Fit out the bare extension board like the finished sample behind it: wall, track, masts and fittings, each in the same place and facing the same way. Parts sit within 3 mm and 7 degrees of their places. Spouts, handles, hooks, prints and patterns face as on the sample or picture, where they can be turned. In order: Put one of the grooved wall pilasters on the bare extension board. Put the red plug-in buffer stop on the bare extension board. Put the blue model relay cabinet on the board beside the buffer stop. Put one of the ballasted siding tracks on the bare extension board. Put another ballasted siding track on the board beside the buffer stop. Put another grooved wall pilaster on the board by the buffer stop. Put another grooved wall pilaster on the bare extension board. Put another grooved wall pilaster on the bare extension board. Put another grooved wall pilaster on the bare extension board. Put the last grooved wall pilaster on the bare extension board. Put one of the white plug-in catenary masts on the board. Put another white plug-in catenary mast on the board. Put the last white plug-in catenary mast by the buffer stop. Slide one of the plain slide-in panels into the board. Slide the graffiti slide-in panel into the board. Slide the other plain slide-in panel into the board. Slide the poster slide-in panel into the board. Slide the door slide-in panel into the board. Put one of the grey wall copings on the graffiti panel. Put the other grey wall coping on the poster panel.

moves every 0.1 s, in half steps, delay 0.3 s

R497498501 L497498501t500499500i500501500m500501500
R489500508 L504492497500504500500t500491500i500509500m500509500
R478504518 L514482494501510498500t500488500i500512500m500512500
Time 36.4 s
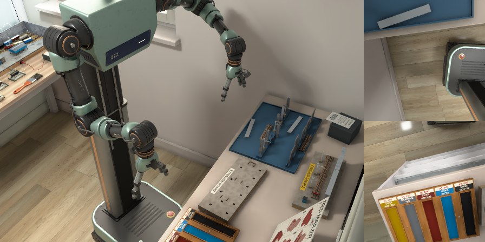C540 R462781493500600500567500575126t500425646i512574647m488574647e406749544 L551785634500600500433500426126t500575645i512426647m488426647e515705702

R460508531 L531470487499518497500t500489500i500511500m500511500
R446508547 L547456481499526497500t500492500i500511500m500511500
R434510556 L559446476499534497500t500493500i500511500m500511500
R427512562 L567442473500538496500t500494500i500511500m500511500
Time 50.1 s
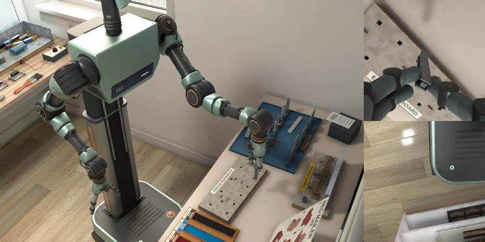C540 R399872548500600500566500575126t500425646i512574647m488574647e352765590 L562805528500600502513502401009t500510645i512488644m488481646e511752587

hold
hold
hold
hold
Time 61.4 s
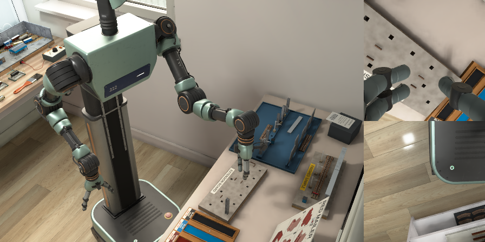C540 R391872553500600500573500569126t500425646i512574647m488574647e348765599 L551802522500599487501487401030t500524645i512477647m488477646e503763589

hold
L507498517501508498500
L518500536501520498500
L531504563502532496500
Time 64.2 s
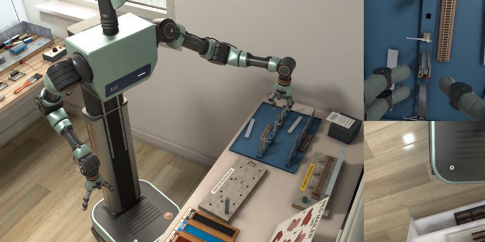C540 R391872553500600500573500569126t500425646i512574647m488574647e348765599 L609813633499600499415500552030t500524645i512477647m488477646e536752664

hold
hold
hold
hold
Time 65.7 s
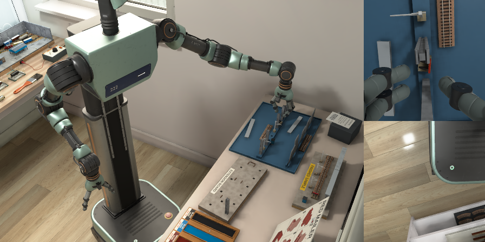C540 R391872553500600500573500569126t500425646i512574647m488574647e348765599 L612822638500600500421500561030t500524645i512477647m488477646e536753661

L498536499
L497528501
L497518501
L498510499
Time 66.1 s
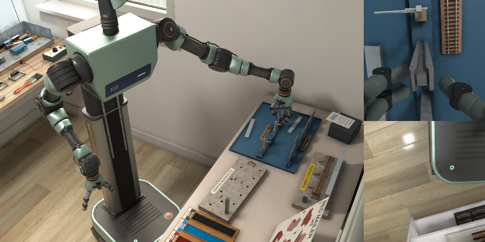C540 R391872553500600500573500569126t500425646i512574647m488574647e348765599 L612832638499600501420499560030t500524645i512477647m488477646e537755654

L498502499
hold
hold
Lt500495500i500505500m500505500
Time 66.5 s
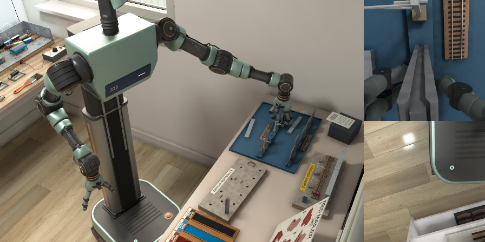C540 R391872553500600500573500569126t500425646i512574647m488574647e348765599 L612837638499600501420499560030t500524645i512477647m488477646e537755651

L497496501
Lt500495500i500505500
Lt500495500i500506500m500505500
Lt500495500i500501500m500505500
Lt500498500m500505500
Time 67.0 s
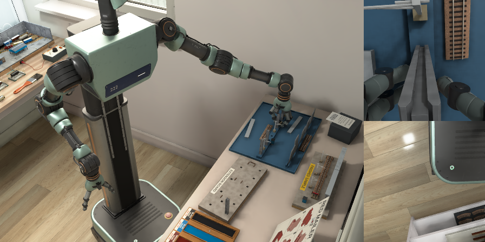C540 R391872553500600500573500569126t500425646i512574647m488574647e348765599 L611837638499600501420499560023t500521645i512480647m488480646e537755651

Lt500498499i500504498m500501499
Lt500495498i500507498m500503499
Lt500492497i500509498m500505498
Lt500491497i500508498m500507498
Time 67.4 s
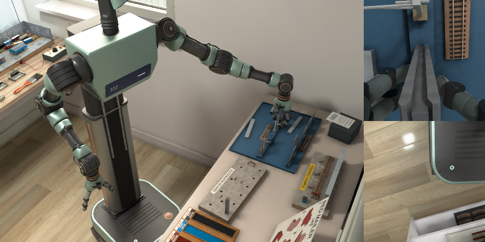C540 R391872553500600500573500569126t500425646i512574647m488574647e348765599 L611837638499600501420499560018t500517646i512481647m488484647e537755651

Li500508498
hold
hold
hold
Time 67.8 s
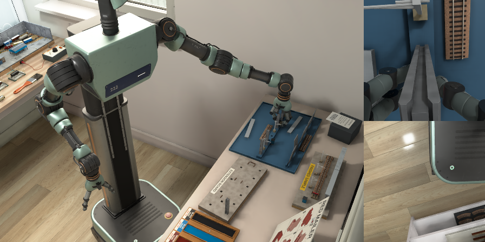C540 R391872553500600500573500569126t500425646i512574647m488574647e348765599 L611837638499600501420499560016t500516645i512483647m488484647e537755651

L497486501
L498472499
L498456499
L497444501
L497426501
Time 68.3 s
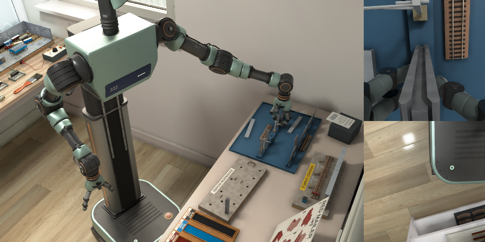C540 R391872553500600500573500569126t500425646i512574647m488574647e348765599 L611837638499600501420499560016t500516645i512483647m488484647e537755652

L496412498
L495404493500502500500
L488404483500506500500
L477422462500516500500
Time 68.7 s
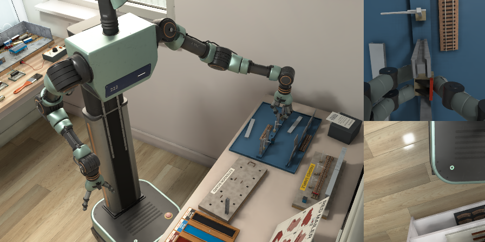C540 R391872553500600500573500569126t500425646i512574647m488574647e348765599 L611825638499600501420499560016t500516645i512483647m488484647e536754659

L464440437500524500500
L455468420499532502500
L451490411499536502500
L450504408500536500500
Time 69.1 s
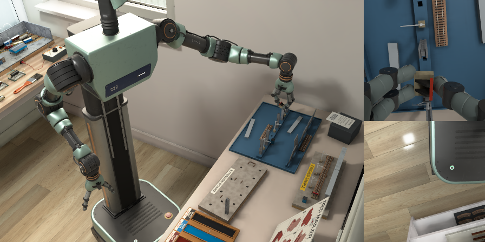C540 R391872553500600500573500569126t500425646i512574647m488574647e348765599 L608805632500600501425499566016t500516645i512483647m488484647e536750666

L448510407500536500500
L448510407499538502500
L448508407499538502500
L451508415500534500500
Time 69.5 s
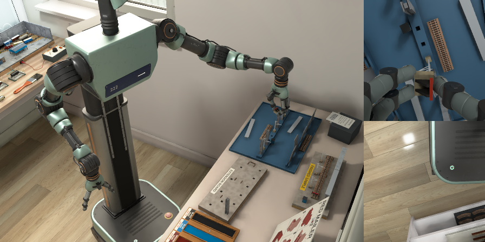C540 R391872553500600500573500569126t500425646i512574647m488574647e348765599 L598804613500600501445499583016t500516645i512483647m488484647e533758657

L456506422498530499500
L467504441500524500500
L477502462500516500500
L488500483
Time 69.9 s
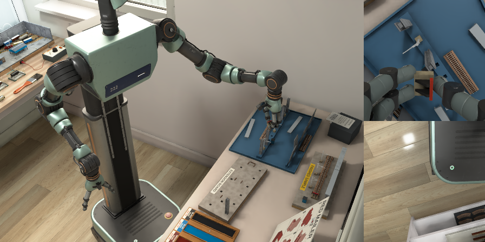C540 R391872552500600500573500569126t500425646i512574647m488574647e348765599 L588806594500600501469499595016t500516645i512483647m488484647e528766642

hold
hold
hold
hold
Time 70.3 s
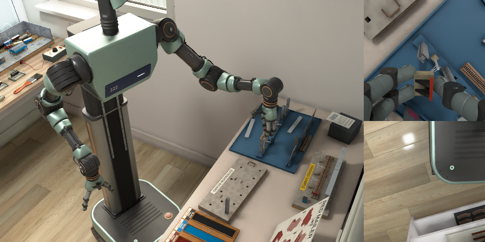C540 R391872552500600500573500569126t500425646i512574647m488574647e348765599 L584807587500600501478499598016t500516645i512483647m488484647e526768638

L497500501
hold
L498498504m500507497
hold
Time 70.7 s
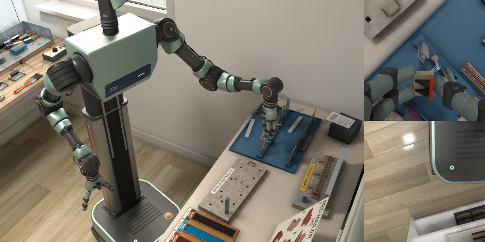C540 R391872553500600500573500569126t500425646i512574647m488574647e348765599 L584807587500600501478499598016t500516645i512483647m488484647e526768638

hold
hold
B498497495
B492488481
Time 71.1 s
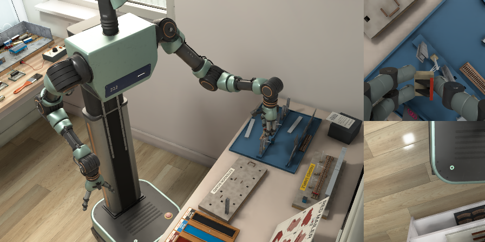C540 R391872553500600500573500569126t500425646i512574647m488574647e348765599 L584807588500600501478499598015t500516645i512483647m488484646e526768638

B484476464
B480470455
B481472458
L494496499 B487480471
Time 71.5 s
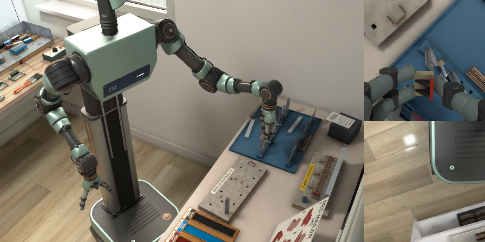C540 R386872553499600500575501566126t500425646i512574647m488574647e346765600 L581808581499600500482499598015t500516645i512483647m488484646e525768635

hold
hold
hold
hold
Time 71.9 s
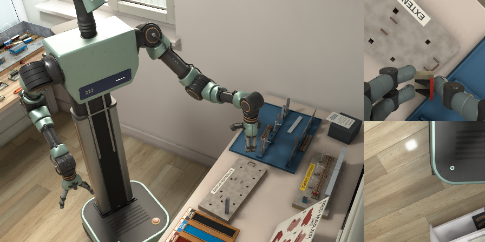C540 R365873555501600500582499558126t500425646i512574647m488574647e330765607 L560805562501600501492499600015t500516645i512483647m488484646e512768620

hold
hold
hold
hold
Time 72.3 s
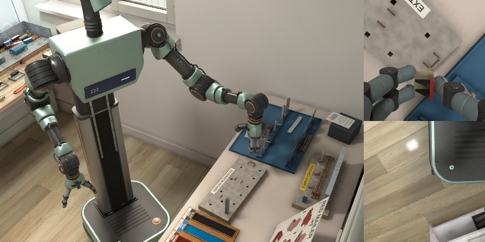C540 R369872555499600500582501558126t500425646i512574647m488574647e332765607 L565808563499600501492499600015t500516645i512483647m488484646e513768621

hold
hold
L488502488500506500500
L476508472500512500500
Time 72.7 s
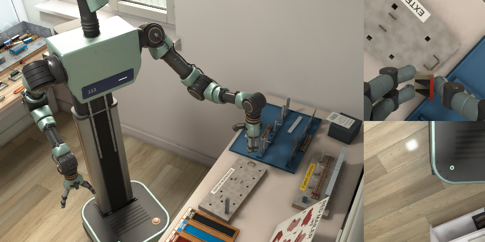C540 R367872555500600500582500558126t500425646i512574647m488574647e331765607 L563807563500600501492499600015t500516645i512483647m488484646e513768621

L462516454500520500500
L454524439500528500500
L446530429500532500500
L441532421500534500500
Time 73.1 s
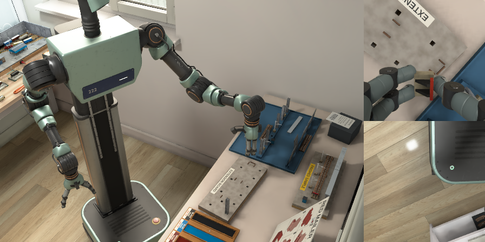C540 R367872555500600500582500558126t500425646i512574647m488574647e331765607 L560809559500600501498499600015t500516645i512483647m488484646e511769618

L440532419501536498500
L441532421499536497500
L441530421498534499500
L440532423500534500500
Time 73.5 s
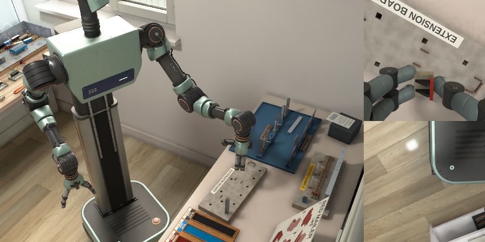C540 R367872555500600500582500558126t500425646i512574647m488574647e331765607 L549816543499600501522499598015t500516645i512483647m488484646e502772605

L445530426500534500500
L449530432500532500500
L462524450498522499500
L477522471497512501500
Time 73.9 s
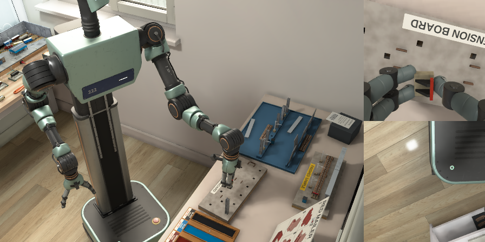C540 R367872555500600500582500558126t500425646i512574647m488574647e331765607 L536823526500600501547499589015t500516645i512483647m488484646e492771591

L489522490497506501500
L496520498
L501512503500500500500
L501502503
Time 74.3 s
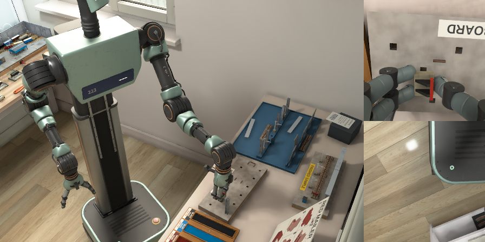C540 R367872555500600500582500558126t500425646i512574647m488574647e331765607 L529829516500600501559500581015t500516645i512483647m488484646e487767583

hold
hold
L499500502498502499500
L500502504496504498500
L500504504496504498500
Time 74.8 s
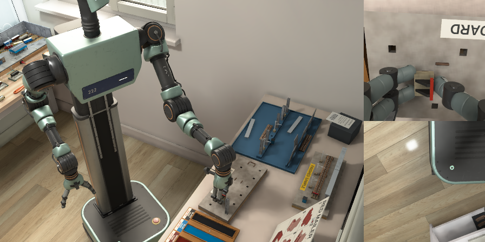C540 R367872555500600500582500558126t500425646i512574647m488574647e331765607 L529831516500600501559499580015t500516645i512483647m488484646e487767583

L501502503496504498500
hold
hold
hold
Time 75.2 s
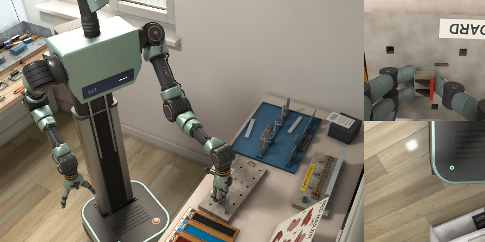C540 R367872555500600500582500558126t500425646i512574647m488574647e331765607 L530832516501600499561500579015t500516645i512483647m488484646e487768584

L497500501501502498500
L497502501499502497500
L497504501
L499504502
L501506503
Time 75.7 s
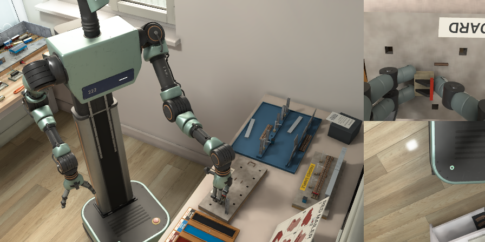C540 R367872555500600500582500558126t500425646i512574647m488574647e331765607 L530832516502600498563500578015t500516645i512483647m488484646e486769584

L501508503
hold
hold
hold
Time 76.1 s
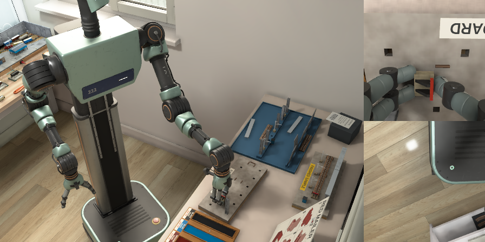C540 R367872555500600500582500558126t500425646i512574647m488574647e331765607 L529834516502600498563500578015t500516645i512483647m488484646e486769585

Lt500496498i500503499m500503499
Lt500501500i500501500m500501500
Lt500502500i500498500m500499500
Lt500503500i500497500m500497500
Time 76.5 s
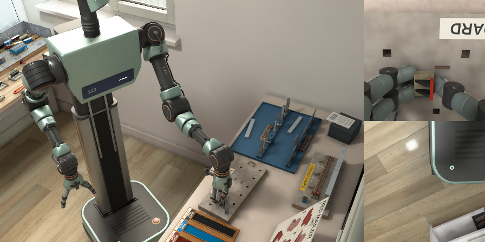C540 R367872555500600500582500558126t500425646i512574647m488574647e331765607 L530834516502600498563500578015t500516645i512483647m488484646e486769584

Lt500503500i500496500m500496500
Lt500505500i500494500m500494500
Li500494500m500496500
Lt500503500i500494500
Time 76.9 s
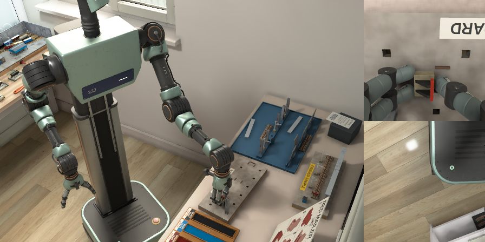C540 R367872555500600500582500558126t500425646i512574647m488574647e331765607 L530834516502600498563500578020t500519645i512482647m488482646e486769584

hold
hold
L497490501
L497474501
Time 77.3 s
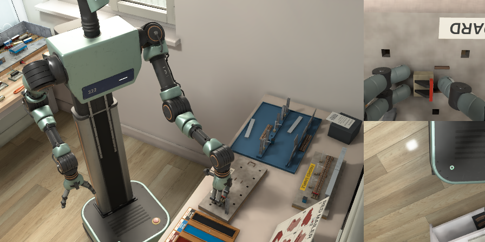C540 R367872555500600500582500558126t500425646i512574647m488574647e331765607 L530835516502600498563500578029t500523645i512476646m488478646e486769585

L493466492505500498500i500501500
L482470478512500495500i500502500
L475484470514500494500
L476502472514500494500
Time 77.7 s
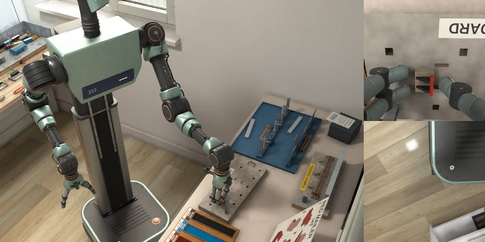C540 R367872555500600500582500558126t500425646i512574647m488574647e331765607 L529831516502600498563500578030t500524645i512475646m488478646e486769585

L485514486509500496500
L494518495
L496522500
L497528501t500496500
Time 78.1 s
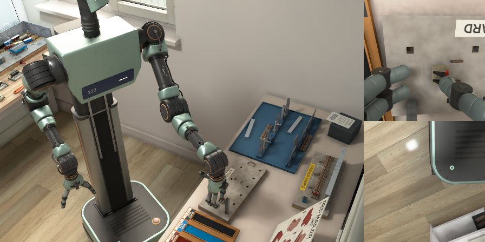C540 R367872555500600500582500558126t500425646i512574647m488574647e331765607 L525829511507599508562489577031t500526646i512477646m488478646e484763576

L497534501
L497536501t500493499
L495528497t500490499
Lt500489499
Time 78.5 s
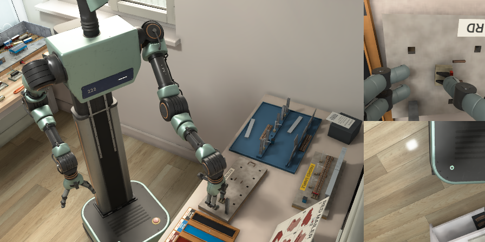C540 R367872555500600500582500558126t500425646i512574647m488574647e331765607 L525832511509599510562487578036t500530646i512477646m488478646e484760574

L496522498t500488499
L496512498t500487498
L495498497t500486498
L495480497t500485498
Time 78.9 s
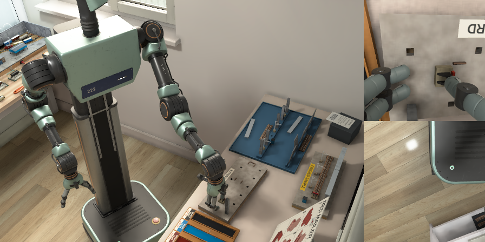C540 R367872555500600500582500558126t500425646i512574647m488574647e331765607 L525832511510599510561486578036t500530646i512477646m488478646e485760573

L493466496
L495458497
L498468504t500504500
Lt500508501
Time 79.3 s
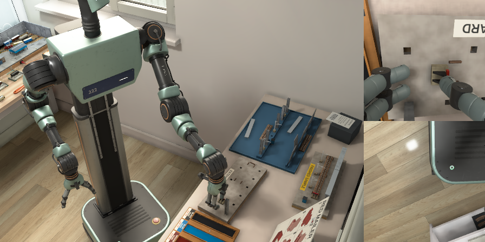C540 R368872555500600500582500558126t500425646i512574647m488574647e331765607 L525828510507599509562488577024t500518645i512477646m488478646e483762575

hold
L502500501
L500498500t500502500
L504496509500498500500t500499500i500501500m500501500
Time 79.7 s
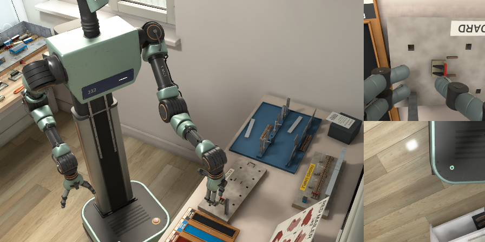C540 R367872555500600500582500558126t500425646i512574647m488574647e331765607 L525824510507599508562489577027t500521645i512477646m488478646e483763575

L514494521500496500500t500495498i500503499m500503499
L528490538497494501500t500499500i500501500m500501500
L542486559497490501500t500497499i500503499m500503499
L556484572496486500500t500501501i500500501m500500501
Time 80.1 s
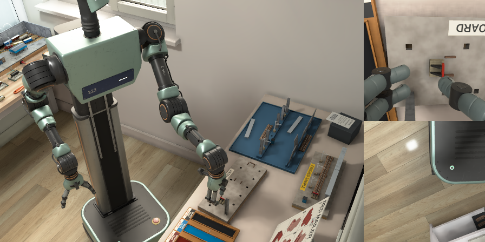C540 R367872555500600500582500558126t500425646i512574647m488574647e331765607 L526824511507599509562489578028t500523645i512477646m488478646e483763575

L563480580496486500500t500497500i500502500m500502500
L564480583496486503500t500494498i500505499m500504499
L565480586496484503500t500502500i500500501m500499500
L564480583497484501500t500504501i500499501
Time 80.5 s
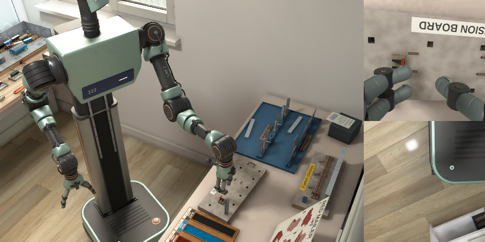C540 R367872555500600500582500558126t500425646i512574647m488574647e331765607 L536821524506600506555491583024t500521645i512479646m488480646e487768584

L564480583497484501500
L564480583496484503500i500499500
L565480586496484503500
L565480584496486503500
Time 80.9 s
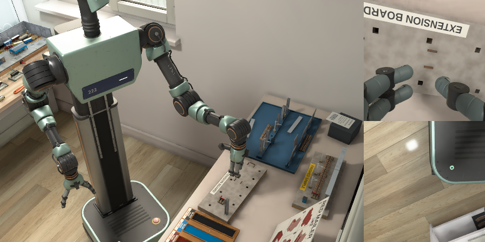C540 R367872555500600500582500558126t500425646i512574647m488574647e331765607 L550817541504600504545494589024t500521645i512480647m488480646e497772599

L564480583497486501500
L562478582497484501500
L560480581496484503500
L563480585496484503500
